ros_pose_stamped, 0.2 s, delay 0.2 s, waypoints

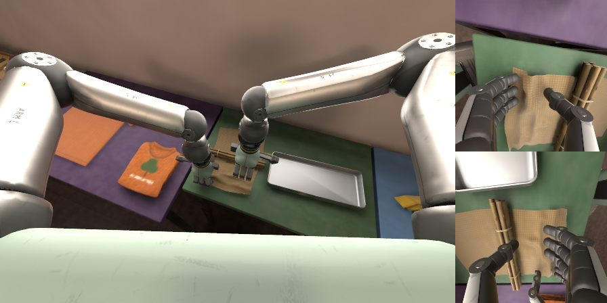R 417 -55 73, 1 1 -100, -96 27 -1, 41, tips 0 -30 145, 23 29 146, 0 29 146, -23 29 146. L 415 88 23, 15 -3 -99, 96 -25 15, 42, tips 0 31 145, 23 -28 147, 0 -29 147, -23 -29 147. Base. Camera 124 2 658, 53 1 -85, 3 -100 0
right_pose: {position: {x: 0.4170, y: -0.0550, z: 0.0731}, orientation: {x: -0.604, y: 0.797, z: 0.000, w: 0.006}}
right_gripper: {position: 0.0413}
right_thumb: {thumb_x: 0.0000, thumb_y: -0.0302, thumb_z: 0.1449}
right_index: {index_x: 0.0230, index_y: 0.0288, index_z: 0.1464}
right_middle: {middle_x: 0.0000, middle_y: 0.0289, middle_z: 0.1463}
right_ring: {ring_x: -0.0230, ring_y: 0.0293, ring_z: 0.1465}
left_pose: {position: {x: 0.4150, y: 0.0877, z: 0.0227}, orientation: {x: 0.790, y: 0.608, z: 0.047, w: 0.058}}
left_gripper: {position: 0.0417}
left_thumb: {thumb_x: 0.0000, thumb_y: 0.0306, thumb_z: 0.1453}
left_index: {index_x: 0.0230, index_y: -0.0284, index_z: 0.1469}
left_middle: {middle_x: 0.0000, middle_y: -0.0288, middle_z: 0.1468}
left_ring: {ring_x: -0.0230, ring_y: -0.0287, ring_z: 0.1467}
base: {forward: 0.0000, left: 0.0000, turn_left: 0.000}

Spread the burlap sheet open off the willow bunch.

right_pose: {position: {x: 0.3719, y: -0.0563, z: 0.0329}, orientation: {x: -0.604, y: 0.797, z: -0.009, w: 0.013}}
right_gripper: {position: 0.0420}
right_thumb: {thumb_x: 0.0000, thumb_y: -0.0295, thumb_z: 0.1449}
right_index: {index_x: 0.0230, index_y: 0.0290, index_z: 0.1463}
right_middle: {middle_x: 0.0000, middle_y: 0.0303, middle_z: 0.1466}
right_ring: {ring_x: -0.0230, ring_y: 0.0289, ring_z: 0.1466}
left_pose: {position: {x: 0.4005, y: 0.0915, z: 0.0194}, orientation: {x: 0.793, y: 0.609, z: 0.007, w: 0.010}}
left_gripper: {position: 0.0425}
left_thumb: {thumb_x: 0.0000, thumb_y: 0.0307, thumb_z: 0.1453}
left_index: {index_x: 0.0230, index_y: -0.0285, index_z: 0.1470}
left_middle: {middle_x: 0.0000, middle_y: -0.0293, middle_z: 0.1469}
left_ring: {ring_x: -0.0230, ring_y: -0.0291, ring_z: 0.1469}
base: {forward: -0.0003, left: -0.0006, turn_left: 0.000}
